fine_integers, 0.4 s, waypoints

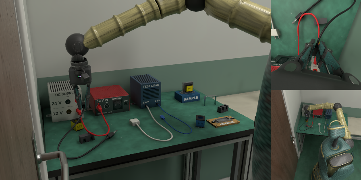R 838 64 126, 1 -3 -100, 63 77 -2, 15. Base. Camera 23 639 505, 64 -70 -32, -74 -68 -1
83802,6421,12618,10481,29447,-363,1451,0,0,0

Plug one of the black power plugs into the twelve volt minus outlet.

90690,7763,6842,7673,30164,-193,0,32,0,-11
